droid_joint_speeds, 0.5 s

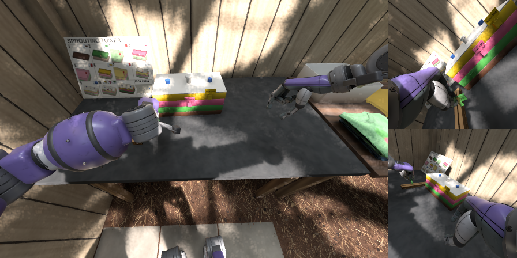R joints 96 99 -71 114 113 -49 -4, 421 -347 187, -7 30 -95, 95 31 3, 22, tips 15 21 124, 15 73 126, 6 44 74, -10 40 66. L joints 89 33 -79 119 9 -93 65, 544 72 114, 34 23 -91, -94 14 -31, 0, tips 15 -38 125, 16 -53 126, 7 -44 64, -10 -42 57. Torso joints 405. Base. Camera 169 -16 480, 61 -13 -78, -21 -98 0

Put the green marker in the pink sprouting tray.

[0.00, 0.00, 0.00, 0.00, 0.00, 0.00, 0.00, 0.78, 0.000, 0.000, 0.000, 0.000, 0.000, 0.000, 0.000, 0.000, 0.000, 0.000, 0.000, 0.000, -0.13, -0.03, 0.08, -0.14, -0.27, 0.49, 0.35, 1.00, 0.000, 0.000, 0.000, 0.000, 0.000, 0.000, 0.000, 0.000, 0.000, 0.000, 0.000, 0.000, 0.001, 0.000, 0.000, 0.000]
